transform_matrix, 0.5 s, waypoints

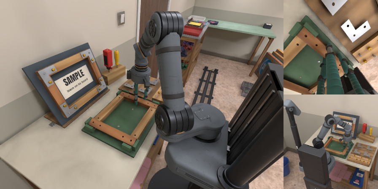R 410 -116 22, 0 0 -100, 1 -100 0, 52. Base. Camera 124 487 582, 32 -72 -62, -89 -46 7
matrix: 1.000 0.006 -0.001 0.410 0.006 -1.000 0.003 -0.116 -0.001 -0.003 -1.000 0.022; gripper: 0.052
base: 0.000 0.000 0.000

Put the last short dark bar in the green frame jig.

matrix: 1.000 0.008 0.000 0.410 0.008 -1.000 0.003 -0.116 0.000 -0.003 -1.000 0.020; gripper: 0.067
